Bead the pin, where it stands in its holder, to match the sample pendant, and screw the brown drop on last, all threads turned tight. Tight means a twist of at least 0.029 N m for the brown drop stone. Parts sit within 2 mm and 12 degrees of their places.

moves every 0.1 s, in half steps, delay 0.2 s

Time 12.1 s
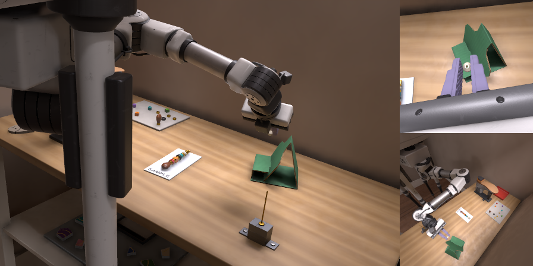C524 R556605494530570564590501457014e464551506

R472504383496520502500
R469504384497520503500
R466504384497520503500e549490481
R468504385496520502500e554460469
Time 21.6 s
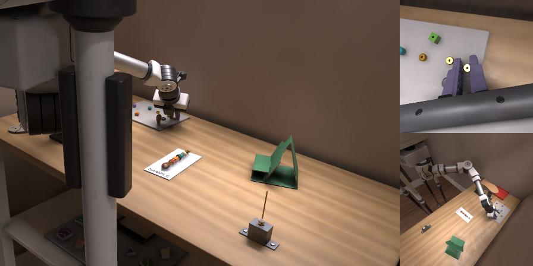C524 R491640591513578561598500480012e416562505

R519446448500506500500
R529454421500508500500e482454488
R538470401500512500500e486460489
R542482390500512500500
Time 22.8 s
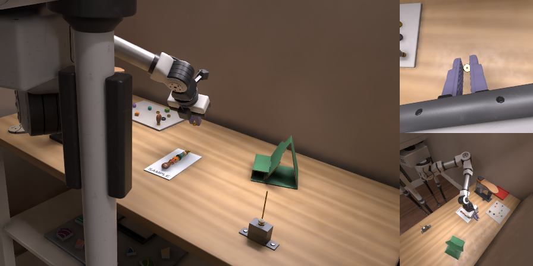C524 R509624543524578558592500462012e412546501

R542484390500512500500e541488510
R542482390499512502500e551484511
R543484388499512502500e559486513
R542484390500514500500e564490511
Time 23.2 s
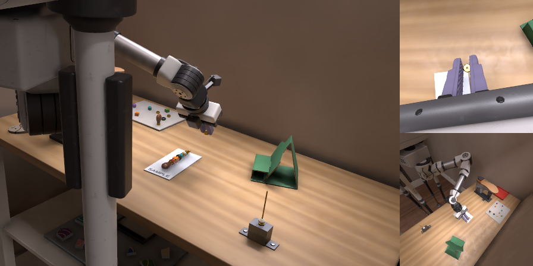C524 R518620521529578556589500454012e418544503

R542484390500514500500e572490510
R542484390500512500500e583494509
R543484388498512499500e591494506
R543484388498512499500
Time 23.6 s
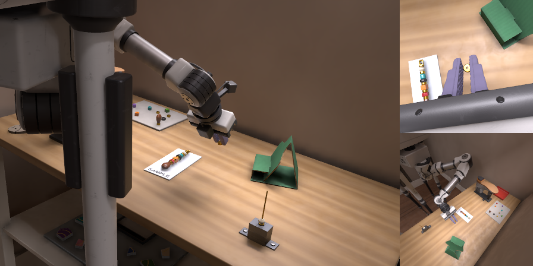C524 R526617498534578553584500446012e431542505

R542482387500514500500
R541484388499514502500
R541484388499512502500
R542484390500512500500e615492471
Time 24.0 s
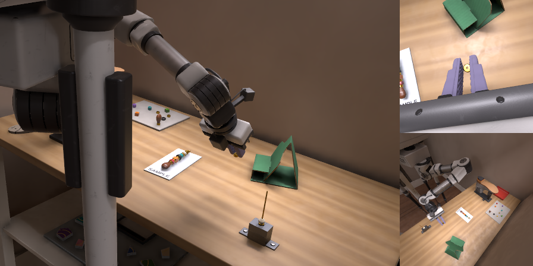C524 R535613476538578550579500439012e450541505

R542484390500512500500e616490461
R538486394500510500500
R535492404498508499500
R526498428498506499500
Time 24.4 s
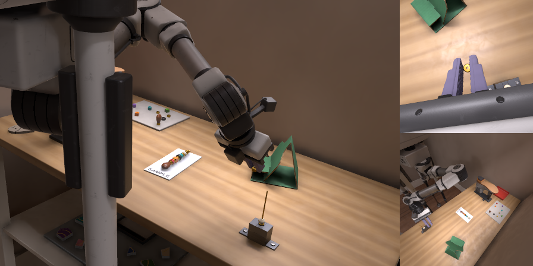C524 R543610454542578547574501432012e473540500

R517502454
R507502479
hold
R500500500
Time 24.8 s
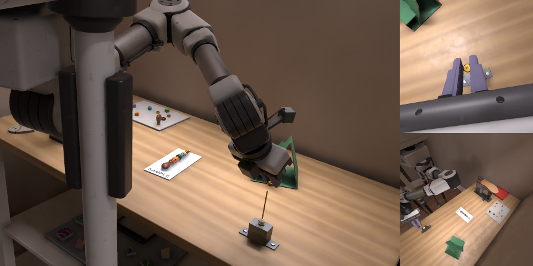C524 R549609439544578544571500430012e489540492

hold
hold
R493500496
R488502493
R486502491
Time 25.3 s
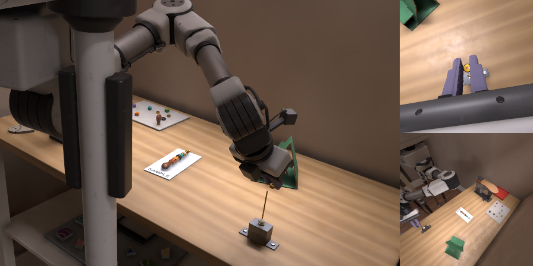C524 R549609438544578544571500429012e490540492

R489504494
R494506498
R498508499
R500508500
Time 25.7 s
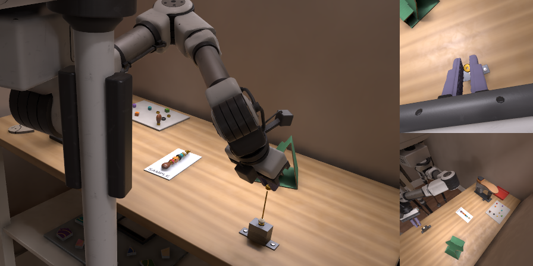C524 R547610437544578544571500429012e491541492

R500510500
R500516500
R498526499
R500540500
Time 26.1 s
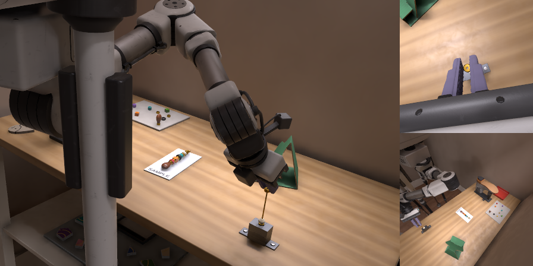C524 R547611437544578544571500430012e491541492

R500550500
R500554500
R500550500
R500540500e514518493
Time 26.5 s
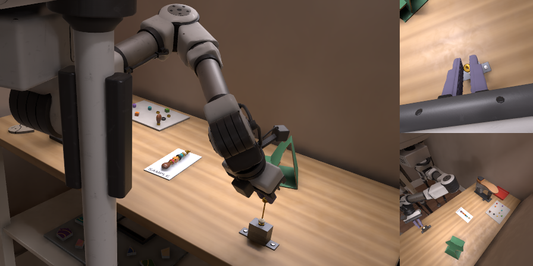C524 R547619437544578544571500430012e494545491

R500530500500500500514
R500516500
R500508500
hold
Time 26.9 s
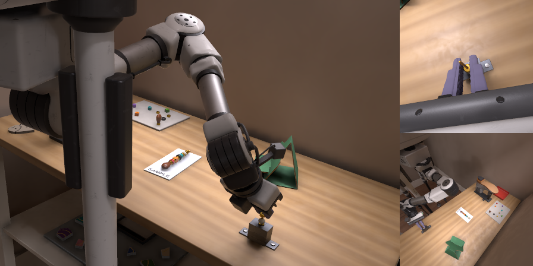C524 R547627437544578545571500430012e496550491

hold
hold
hold
hold
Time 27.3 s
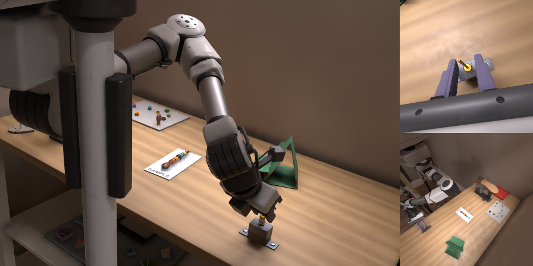C524 R547628437544578544571500430026e496550491

hold
R500486500
R500468500
R500440500
R497418503
R492412519500496500500
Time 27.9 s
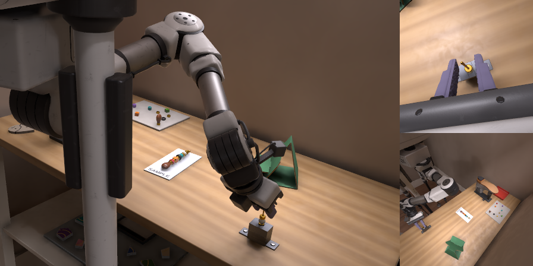C524 R547624436544578544571500429026e496549491

R483422543502490501500
R469456575502484501500
R458488598503480500500
R452508611501476498500
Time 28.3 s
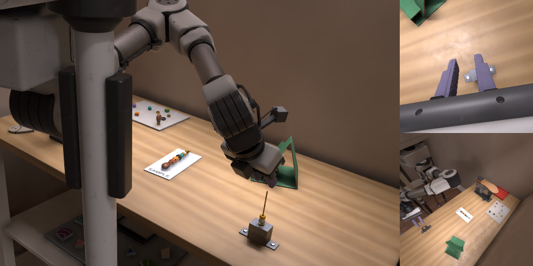C524 R544608442542578546574500432026e487540494

R449510611501476498500
R448508613502476501500
R449508611502476501500e394494518
R451508613502476501500
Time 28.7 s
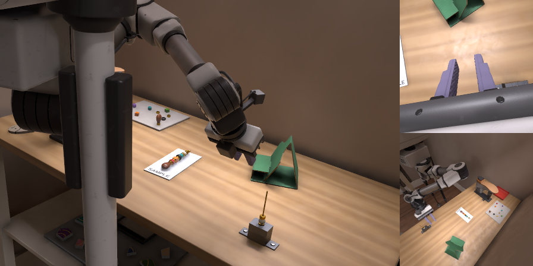C524 R535609463535577553583500445026e467539502

R449508611503476500500
R449508611503476500500
R449508611501476498500
R449508611501476498500
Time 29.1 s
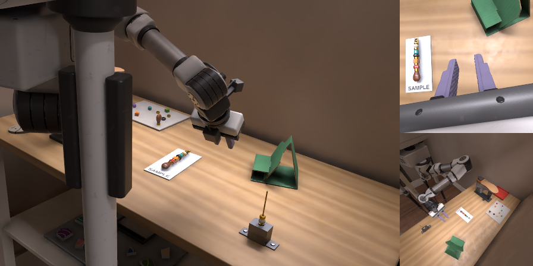C524 R524610486525577559591501459026e445538505

R448508610503478500500
R449508608502478501500
R451508610502476501500e442500488
R449508611501476498500e455502486
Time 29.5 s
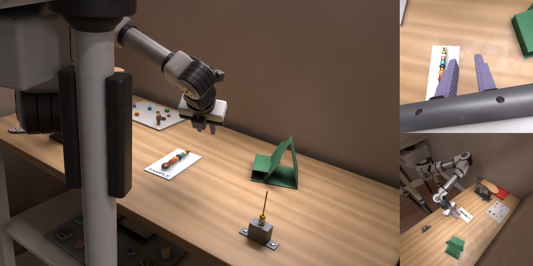C524 R514612508516576563597501474026e428540504

R448508610503476500500
R449508608503476500500
R449508608502476501500
R449508608500478500500
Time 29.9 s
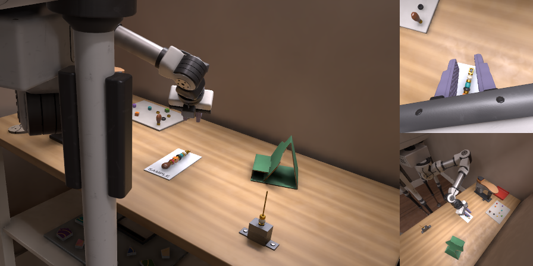C524 R504614529505576565600501491026e417541501

R449508608501478498500
R449508608503476500500
R450506607503476500500
R450508607502476501500e508512506
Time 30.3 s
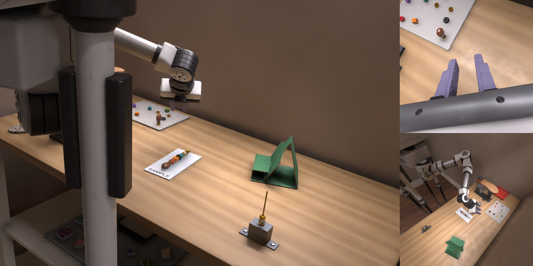C524 R493615551495576565600501507026e412544500

R449508606503478500500
R450506607503478500500
R449506608503476500500
R450506607503476500500
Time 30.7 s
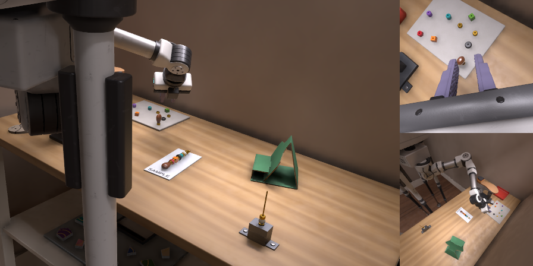C524 R483617573484575564597501523026e413547502

R452508605503478500500
R450514604502478501500
R454524599502478501500
R467550577503484500500
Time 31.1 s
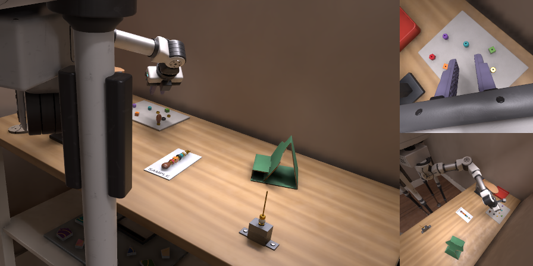C524 R473619594474575561592500539026e418553505

R480570549503490500500
R492566522
R499544507
R502520501
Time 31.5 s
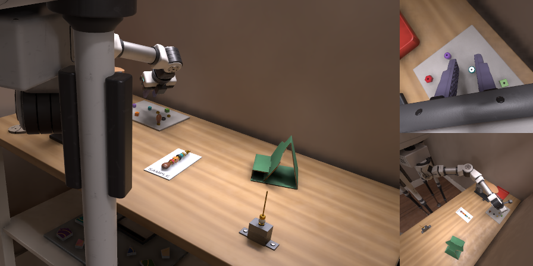C524 R466629608467574558587500548026e427562508

R501508498500500500500
hold
hold
R500500500
R500502500
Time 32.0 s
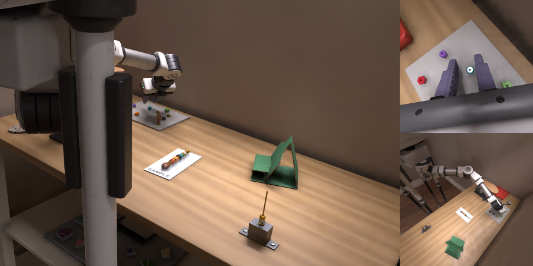C524 R466634608467574559588500548026e429566508

R500508500
R503518500
R503526500
R501530498500500500474
R501522498
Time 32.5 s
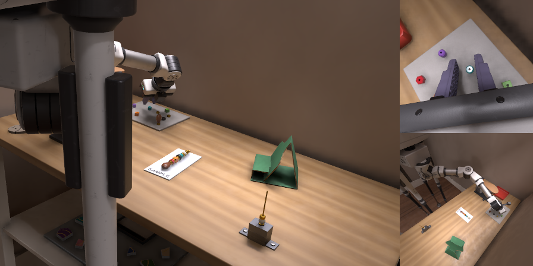C524 R466635608467574559587500548026e429567508

hold
R502502501
R500500500
hold
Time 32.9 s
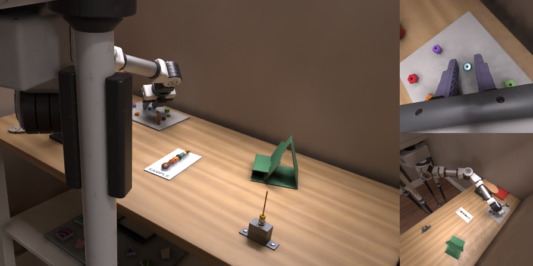C524 R466639608467574559587500549019e430569508

hold
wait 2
R500488500
R501472498
R505444491500502500500
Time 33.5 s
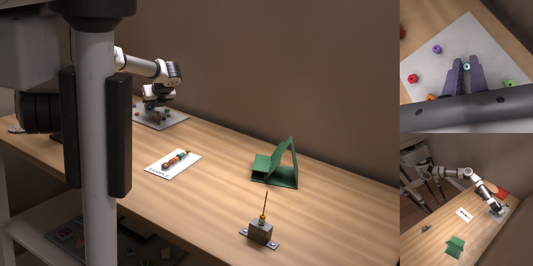C524 R466639608467574559587500548013e430569508

R512428479500504500500
R527430452500510500500
R546450426500518500500e457446486
R555472408500522500500e460452485
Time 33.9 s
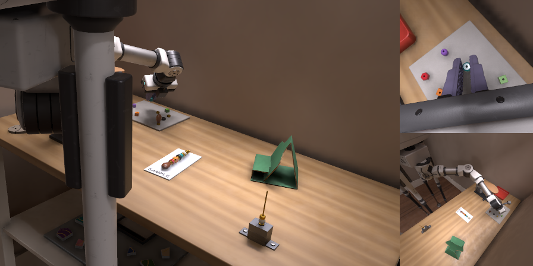C524 R468628605468574560589500547013e427563508

R558486402500522500500e467462486
R559492401500522500500e472470487
R559492401500524500500e482474490
R562492400500524500500
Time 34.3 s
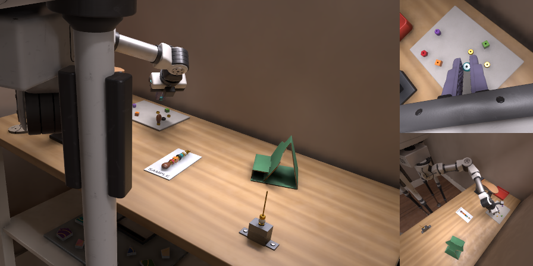C524 R479622587478573564594500533013e420554505

R560492399500524500500
R562490400500524500500
R560490399500524500500
R560490399500522500500
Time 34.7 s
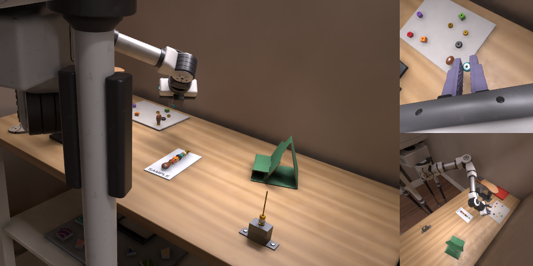C524 R491620567489573568599500517013e417549503

R560492399500522500500e517482501
R559490398500524500500
R556490395500524500500
R553490396498524499500
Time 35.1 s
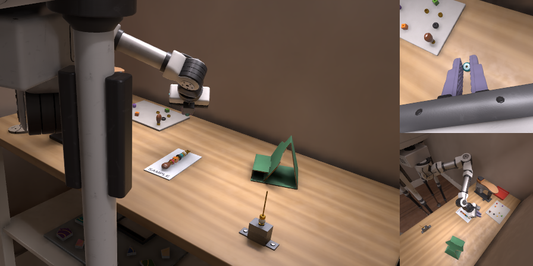C524 R503618547499572569600500501013e418546503

R553492396498524499500
R553492396499524502500e538490508
R550490393499524502500e550486505
R548488392499522502500
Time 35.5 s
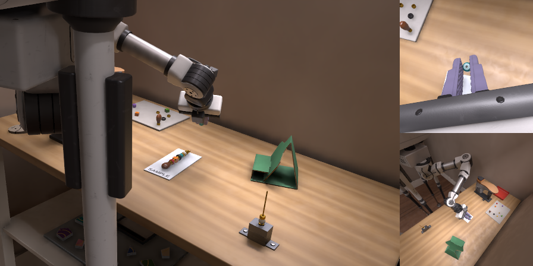C524 R513616526511572568599500484013e423544504

R545490392500522500500
R545490392498524499500
R544490391498524499500
R542490390499524502500e575492500
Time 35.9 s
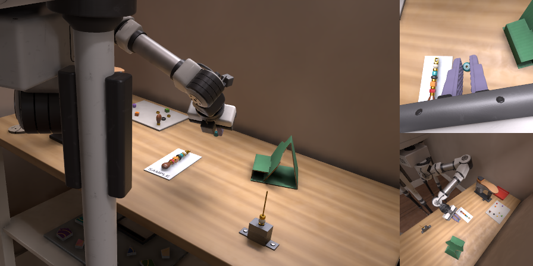C524 R523614505521572566595501468013e434542505

R542492390499524502500e583492496
R542490390499524502500e586494493
R542490390497524500500e591502487
R541490388497524500500e593498481
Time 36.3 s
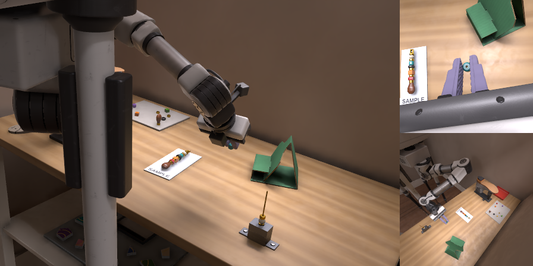C524 R532612483532573560588500453013e448541506

R541490388497524500500e596498475
R541490388500522500500e601500472
R542490390500522500500
R540494395499520502500
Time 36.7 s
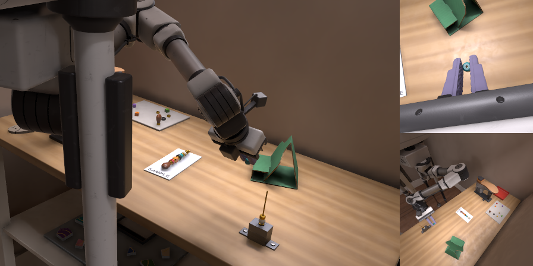C524 R540610461541574554579500439013e467541502

R535498407497516500500
R526500434
R519502458
R508502481
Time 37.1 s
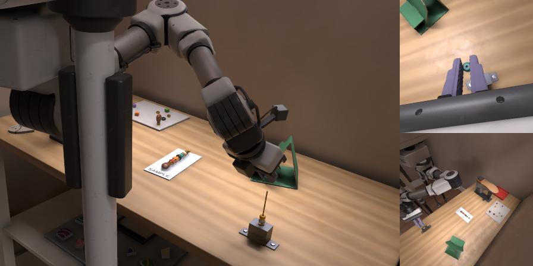C524 R548608441547574548571500430013e487542495

hold
R500500500500502500500
hold
hold
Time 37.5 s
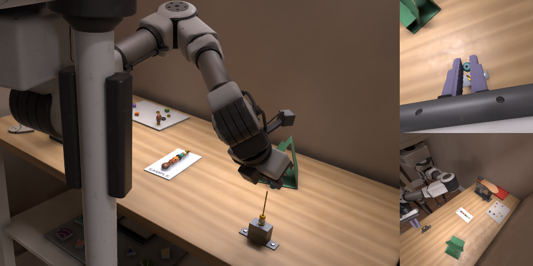C524 R549609437547574547571500430013e493543491

R493502496
R485502496
R484504494
R488504495
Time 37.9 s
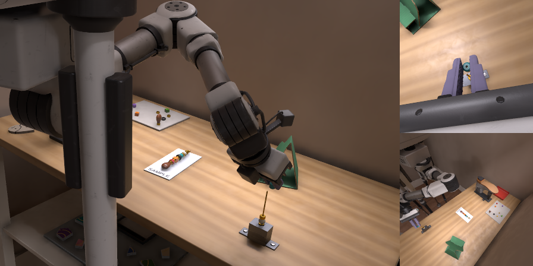C524 R549609437548574547570500429013e492543491

R494506498
R498506499
R500508500
R500512500
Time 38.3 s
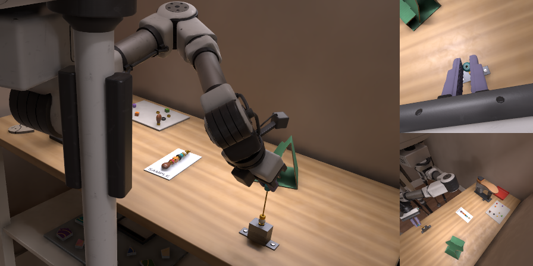C524 R547610436548574547570500429013e493543491

R500522500
R500536500
R500550500
R500560500
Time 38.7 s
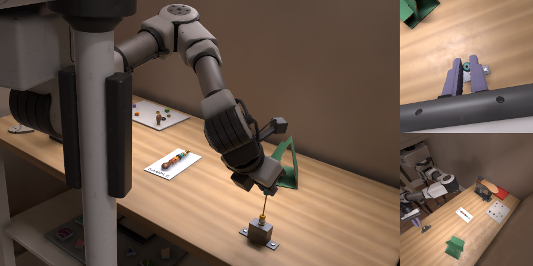C524 R547613436548574547571500429013e493545491

R498554499e518524491
R500542500500500500517
R500522500
R500510500
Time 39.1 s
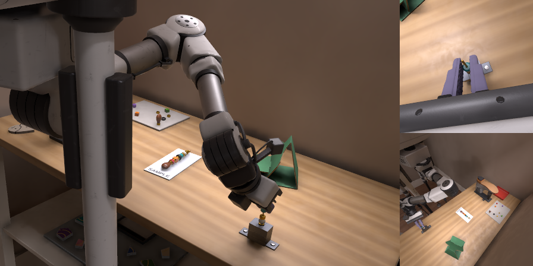C524 R547624436548574547571500429013e497550490

hold
hold
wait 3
R500488500
R500470500
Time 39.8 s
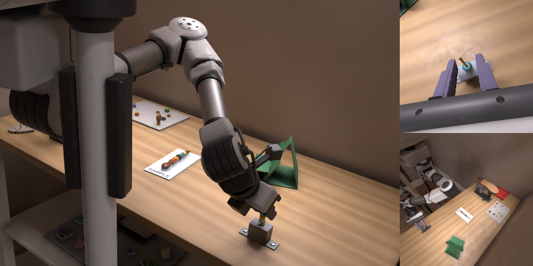C524 R547626436548574547571500429030e498551490

R500440500
R499420504500498500500
R493420530501496498500
R486438561501492498500
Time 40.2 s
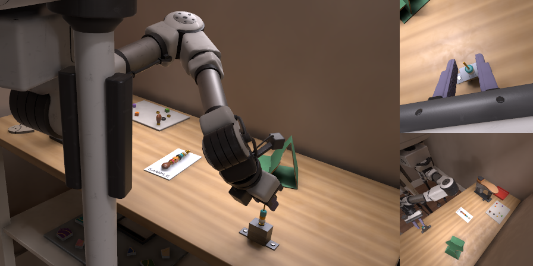C524 R547618436548574547571500429030e496548490

R480468590501488498500
R474494606503486500500
R472508615504486498500
R470510618504486498500
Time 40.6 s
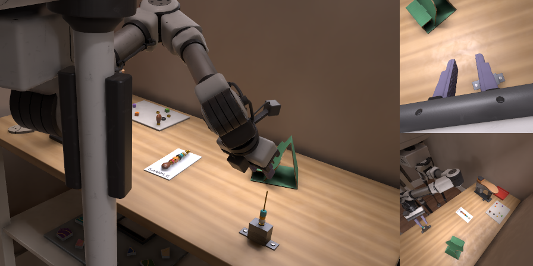C524 R543608449545574551575500434030e482541496

R468510617501486498500e387494526
R465510614501486498500
R464510613501486498500
R461510613501486498500
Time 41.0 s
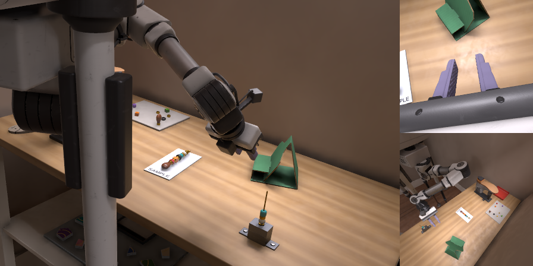C524 R537609472541572556581500441030e460541504

R458510610500484500500
R453510609499484502500e406498495
R452510608499486502500e410500490
R449510608499486502500e415500487
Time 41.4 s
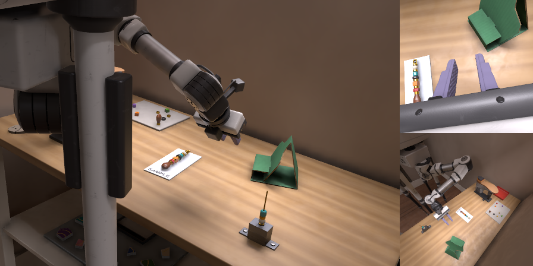C524 R529612494535572560587500450030e439541506

R448512607497486500500e426502483
R446510606497486500500
R447510604497486500500
R447510604499486502500
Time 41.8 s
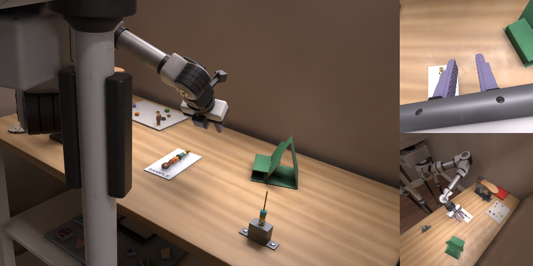C524 R519614516529573562591499459030e422541503

R446512606499484502500
R446510606497484500500e466504488
R447510604497486500500
R447510604496486502500
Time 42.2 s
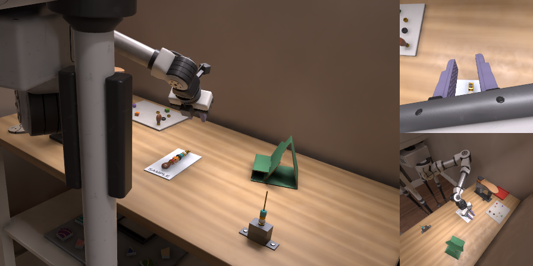C524 R508616537522575563595500468030e411543500

R444512605497486503500
R444510605499486502500
R446510603499486502500
R447510604497484500500e503514505
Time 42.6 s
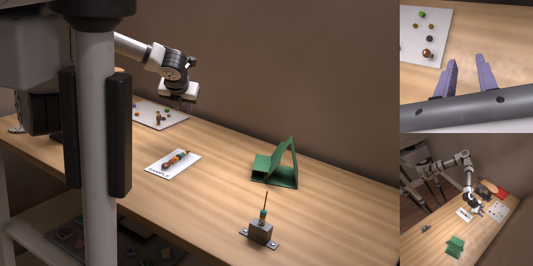C524 R497618558515576563597500477030e407545499

R449516603497486500500e511516509
R450524598497486500500
R461546579499490502500
R474564554499492502500
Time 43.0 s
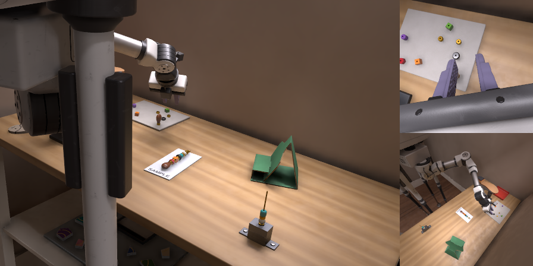C524 R486621579508578562599500487030e407548499

R488562527
R495544509
R500520500
hold
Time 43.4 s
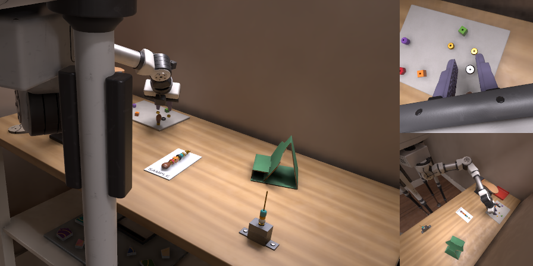C524 R481632589505579562600500492030e410556502

R501500498
hold
hold
R500508500
R500518500
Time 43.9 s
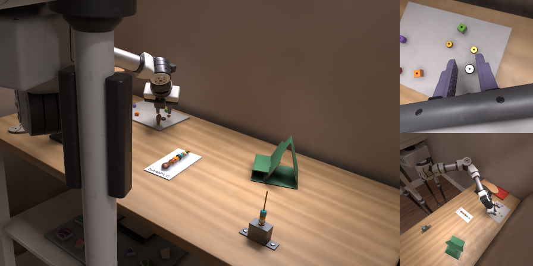C524 R481634588505578562600500492030e410558503

R500528497
R501530498500500500471
R501524498
hold
